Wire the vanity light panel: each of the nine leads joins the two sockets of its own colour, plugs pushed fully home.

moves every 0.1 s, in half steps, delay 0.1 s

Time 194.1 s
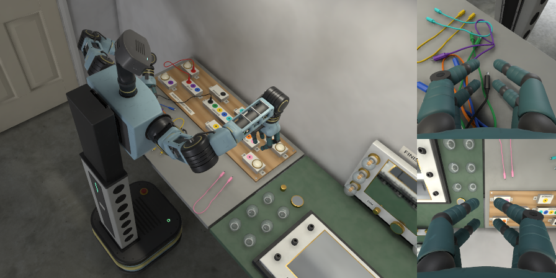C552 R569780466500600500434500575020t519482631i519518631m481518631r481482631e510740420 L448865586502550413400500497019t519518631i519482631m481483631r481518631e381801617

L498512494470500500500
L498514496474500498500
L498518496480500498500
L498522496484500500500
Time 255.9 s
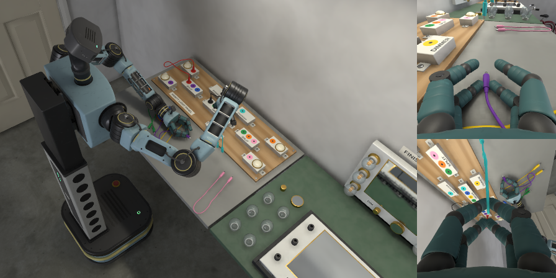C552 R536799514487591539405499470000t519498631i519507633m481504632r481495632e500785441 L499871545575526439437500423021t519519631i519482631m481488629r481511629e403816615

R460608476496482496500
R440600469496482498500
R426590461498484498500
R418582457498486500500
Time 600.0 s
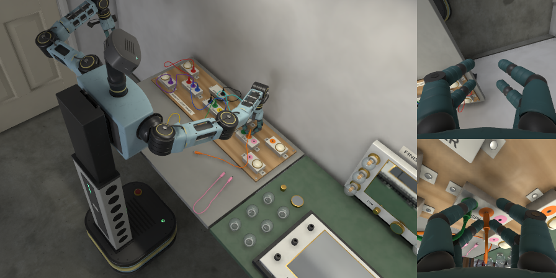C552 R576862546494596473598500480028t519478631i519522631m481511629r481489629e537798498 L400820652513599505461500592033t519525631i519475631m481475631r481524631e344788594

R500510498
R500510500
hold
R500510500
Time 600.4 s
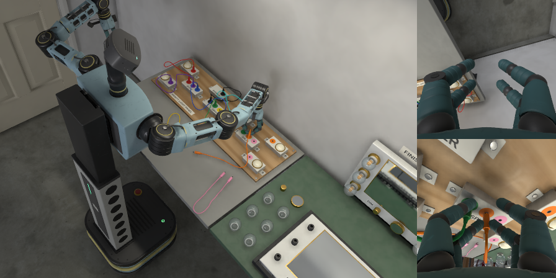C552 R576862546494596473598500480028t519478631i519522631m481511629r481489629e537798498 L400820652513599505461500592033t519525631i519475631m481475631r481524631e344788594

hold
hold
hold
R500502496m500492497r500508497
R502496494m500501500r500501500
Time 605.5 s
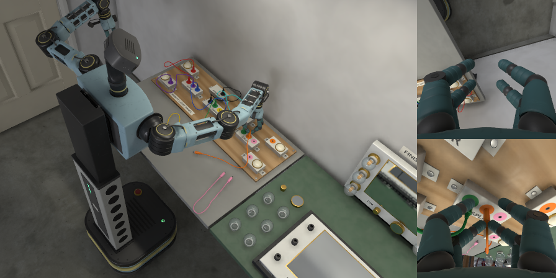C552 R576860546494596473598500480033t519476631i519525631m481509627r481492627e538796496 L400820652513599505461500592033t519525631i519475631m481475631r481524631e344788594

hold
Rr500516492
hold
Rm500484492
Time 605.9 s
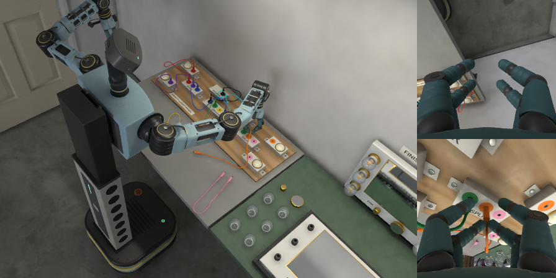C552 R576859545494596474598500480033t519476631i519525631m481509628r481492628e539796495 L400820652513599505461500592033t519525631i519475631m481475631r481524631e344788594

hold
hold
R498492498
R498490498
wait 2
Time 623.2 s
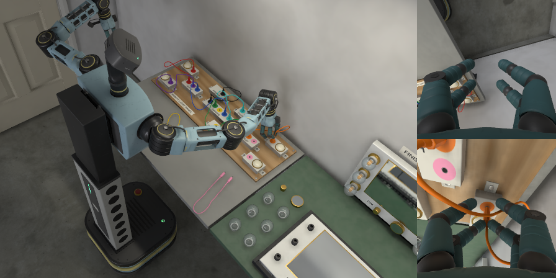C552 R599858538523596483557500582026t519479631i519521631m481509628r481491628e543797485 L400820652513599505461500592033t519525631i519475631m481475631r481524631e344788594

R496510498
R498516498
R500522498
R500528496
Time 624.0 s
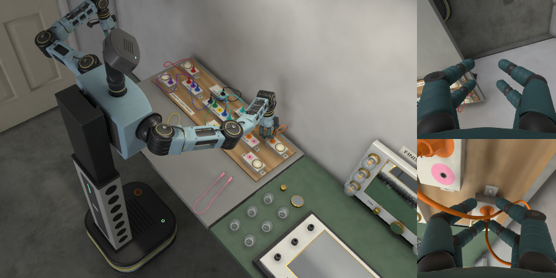C552 R599861539525595483557500582026t519479631i519521631m481509627r481492626e542799486 L399820652513599505461500592033t519525631i519475631m481475631r481524631e344788594

hold
hold
hold
hold
R502512496
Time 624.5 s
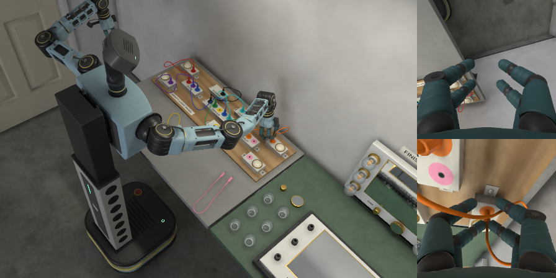C552 R599861538526595483557499582026t519479631i519521631m481509626r481492626e542799486 L399820652513599505461500592033t519525631i519475631m481475631r481524631e344788594

R500498496
R502488494
R500480494
R498482494
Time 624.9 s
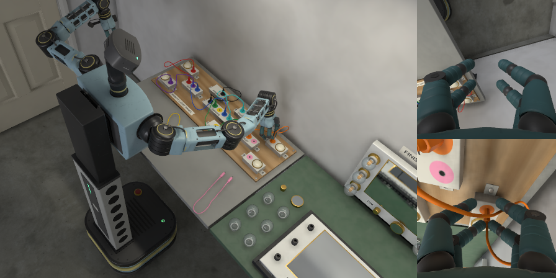C552 R599860538524596483557500582026t519479631i519521631m481509627r481492627e542799485 L400820652513599505461500592033t519525631i519475631m481475631r481524631e344788594

R496484496
hold
Rr500516491
hold
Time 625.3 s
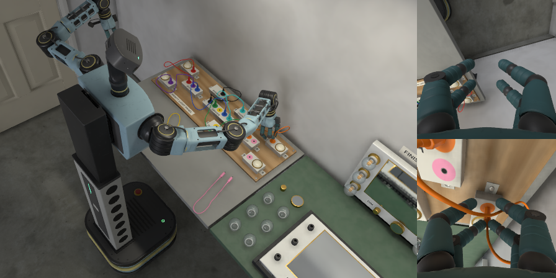C552 R599859538523596483557501582026t519479631i519521631m481510628r481492628e543798484 L400820652513599505461500592033t519525631i519475631m481475631r481524631e344788594

Rm500483490
hold
Rt500497500i500503500m500506501r500493502
R498494496500500500500m500519503r500478504
R500498494m500522503r500475504
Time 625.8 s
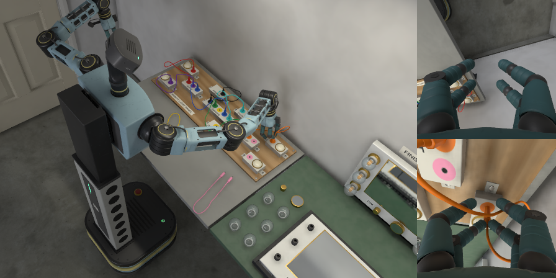C552 R599858538523596484557500582030t519477631i519523631m481514629r481488629e543797484 L400820652513599505461500592033t519525631i519475631m481475631r481524631e344788594

R500506494498500502500m500514503r500484503
R502504496m500503501r500497501
R500492498m500497500r500503500
R500474496
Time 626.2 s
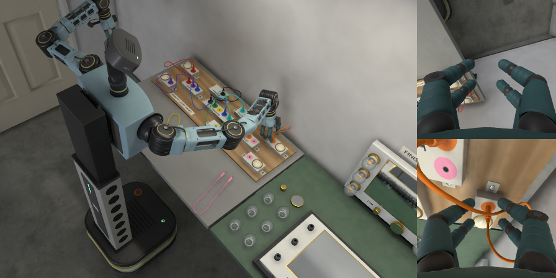C552 R600858538522596483557502582032t519476631i519524631m481526632r481473632e542797485 L400820652513599505461500592033t519525631i519475631m481475631r481524631e344788594

R498444496502500500500e508472492
R494420496504502504500
R488400498508508510500
R480396498512514516500
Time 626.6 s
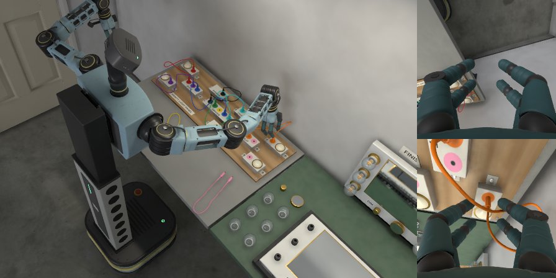C552 R599849538521596484557501582032t519476631i519524631m481525631r481475632e544794483 L400820652513599505461500592033t519525631i519475631m481475631r481524631e344788594

R472410502516520522500
R468432500520522526500
R464454498524524528500
R464470498526526528500
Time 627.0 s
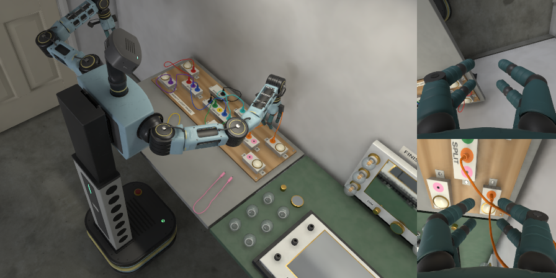C552 R594834538508599492566501575032t519476631i519524631m481525631r481475631e545788481 L400820652513599505461500592033t519525631i519475631m481475631r481524631e344788594

R464478498526526528500
R466482498526526526500
R468482496528526524500
R468484494530526522500
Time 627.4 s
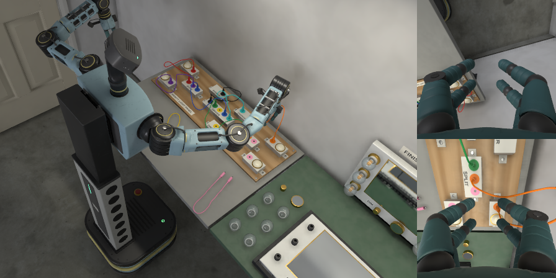C552 R588830539492599508577501564032t519476631i519524631m481525631r481475631e546789476 L400820652513599505461500592033t519525631i519475631m481475631r481524631e344788594

R470484490530526522500e503512440
R472486488530526522500
R476486486530528520500
R480486484530530518500
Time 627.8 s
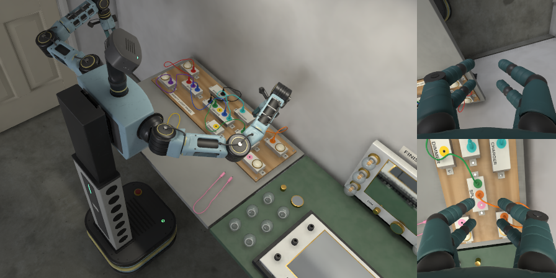C552 R583828538483595527586500551032t519476631i519524631m481525631r481475631e546792465 L400820652513599505461500592033t519525631i519475631m481475631r481524631e344788594

R482488482530530514500
R484488478530530514500
R486490476530530512500
R488488476530532510500
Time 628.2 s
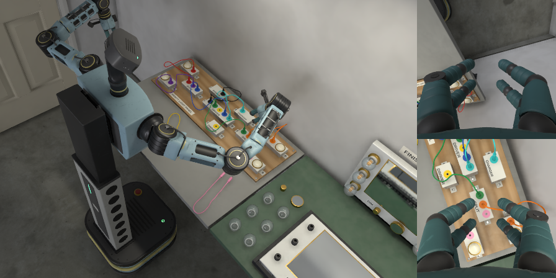C552 R579825536483586549594500533032t519476631i519524631m481525631r481475631e544795449 L400820652513599505461500592033t519525631i519475631m481475631r481524631e344788594

R490490474530532508500
R490488474530532508500
R488490472532530506500
R488490472532532504500
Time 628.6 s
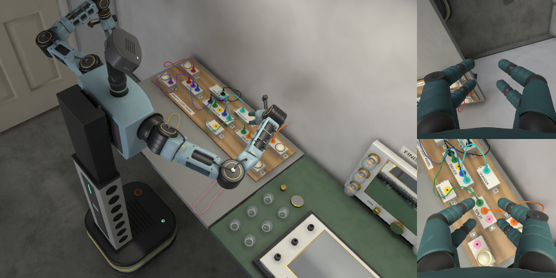C552 R578823532491575566599500514032t519476631i519524631m481525631r481475631e539794434 L400820652513599505461500592033t519525631i519475631m481475631r481524631e344788594

R488490472532532502500
R486490474530532502500
R486490474530530500500
R486492474530530498500
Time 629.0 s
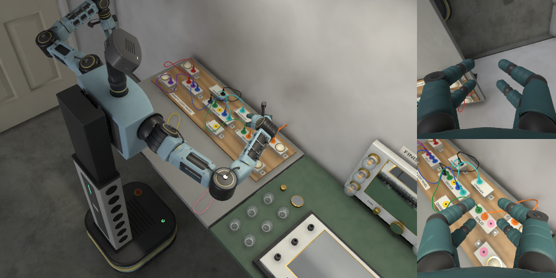C552 R576821528503563578600500497032t519476631i519524631m481525631r481475631e533789424 L400820652513599505461500592033t519525631i519475631m481475631r481524631e344788594

R488492476528528498500
R490494480522524498500
R494494486516516498500
R496496490510510498500
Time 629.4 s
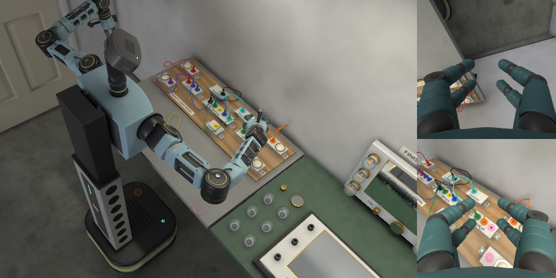C552 R575820525516550585598500481032t519476631i519524631m481525631r481475631e525779416 L400820652513599505461500592033t519525631i519475631m481475631r481524631e344788594

R498498494506506498500
hold
hold
hold
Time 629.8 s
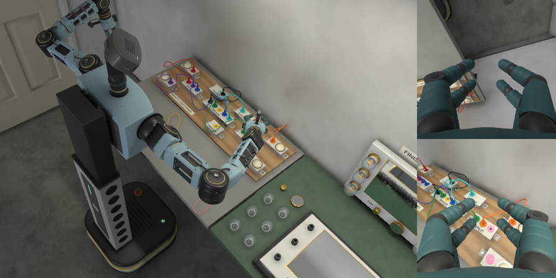C552 R574820524520547586597500477032t519476631i519524631m481525631r481475631e523777414 L400820652513599505461500592033t519525631i519475631m481475631r481524631e344788594

hold
hold
hold
R498498500
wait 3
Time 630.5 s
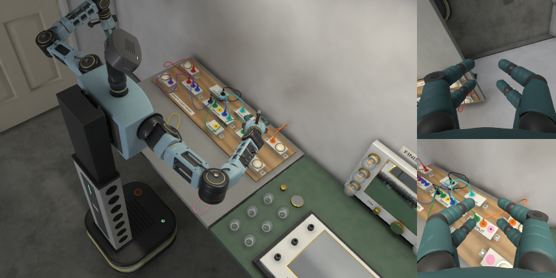C552 R574820524520547586597500477032t519476631i519524631m481525631r481475631e523777414 L400820652513599505461500592033t519525631i519475631m481475631r481524631e344788594

B499500500
B493498500
B481494499
B468489499
B456485498
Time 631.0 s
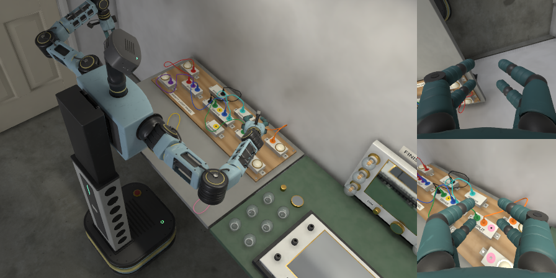C552 R572820521520548586597500477032t519476631i519524631m481525631r481475631e519776407 L398821649513599505461500592033t519525631i519475631m481475631r481524631e340788587

B447482498
B442481497
B440481498
B442481498
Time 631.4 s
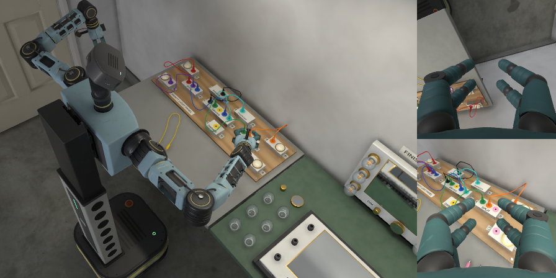C552 R560819498521547586597500477032t519476631i519524631m481525631r481475631e506776385 L387820626513599505462500592033t519525631i519475631m481475631r481524631e329788567

B448483498
B456486498
B467489498
B480493499
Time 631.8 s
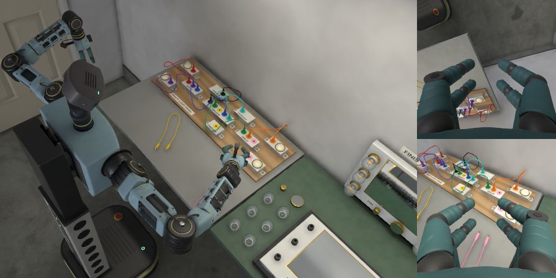C552 R548819477521547586597500476032t519476631i519524631m481525631r481475631e496777367 L376820607513599506462500593033t519525631i519475631m481475631r481524631e319788550

hold
hold
hold
hold
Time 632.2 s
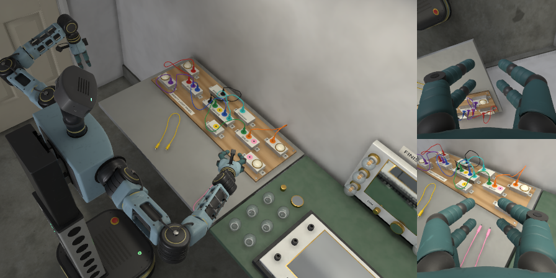C552 R547820474521547586597500476032t519476631i519524631m481525631r481475631e495777365 L375820604513599505463500593033t519525631i519475631m481475631r481524631e318788548

hold
hold
hold
hold
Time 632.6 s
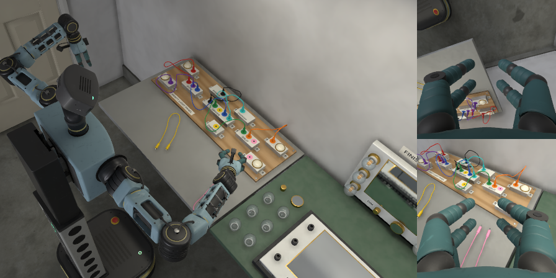C552 R547819475521547586597500476032t519476631i519524631m481525631r481475631e495776365 L375820605513599505463500593033t519525631i519475631m481475631r481524631e318788548

R500512500502504500500t500503500i500497500m500497500r500503500
R498524498504506498500t500505500i500495500m500494500r500506500
R496548498508512498500t500505500i500495500
R494566498510518496500t500504499i500495498m500494498r500506498
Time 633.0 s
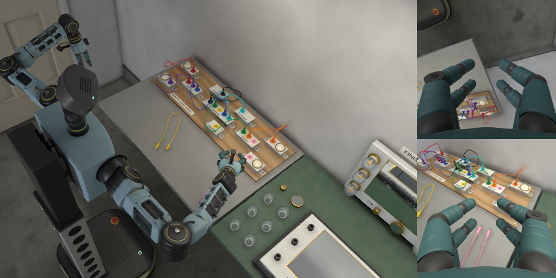C552 R547822475523546586597500474026t519479631i519521631m481521631r481478631e495777365 L375820605513599505463500593033t519525631i519475631m481475631r481524631e318788548

R496582500512522496500t500512496i500482493m500482493r500518493
R496588500514524496500t500504499i500493498m500493498r500508498
R496588500514524494500t500509497i500487495m500487495r500514495
R494588498514524494500t500495502i500508503m500508503r500492503
